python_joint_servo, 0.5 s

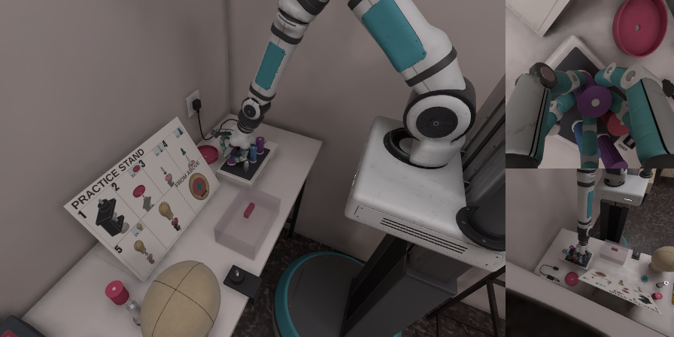R joints 5 42 119 1 -4 91, 588 -42 113, 38 -3 -92, -11 -99 -1, 29, tips 0 -22 146, 22 -7 147, 14 18 146, -14 19 147, -23 -8 147. Torso joints 836. Base. Camera 204 607 772, 30 -65 -70, -90 -44 3
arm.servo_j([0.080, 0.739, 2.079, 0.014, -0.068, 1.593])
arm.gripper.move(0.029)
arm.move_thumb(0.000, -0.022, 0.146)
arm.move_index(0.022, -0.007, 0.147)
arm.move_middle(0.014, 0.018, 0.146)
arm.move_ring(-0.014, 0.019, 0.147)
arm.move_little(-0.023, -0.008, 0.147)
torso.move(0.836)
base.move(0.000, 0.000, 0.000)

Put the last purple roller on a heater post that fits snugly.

arm.servo_j([0.081, 0.774, 2.066, 0.008, -0.089, 1.598])
arm.gripper.move(0.015)
arm.move_thumb(0.000, -0.011, 0.141)
arm.move_index(0.010, -0.003, 0.141)
arm.move_middle(0.005, 0.008, 0.139)
arm.move_ring(-0.003, 0.006, 0.138)
arm.move_little(-0.007, -0.003, 0.139)
